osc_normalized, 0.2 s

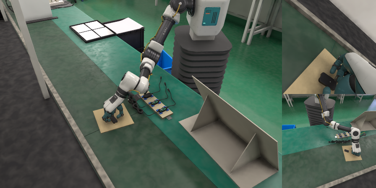R 532 -551 6, 2 -3 -100, 51 -86 3, 19, tips 17 23 106, 17 71 108, 7 43 74, -10 40 66, -22 39 59. Base. Camera 1358 -432 810, -79 2 -61, 3 100 -1

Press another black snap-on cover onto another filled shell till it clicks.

[0.001, 0.000, -0.032, 0.000, 0.000, 0.000, 0.59, 0.000, 0.000, 0.000, 0.000, 0.000, 0.000, 0.000, 0.000, 0.000, 0.000, 0.000, 0.000, 0.000, 0.000, 0.000, 0.000, 0.000, 0.000]
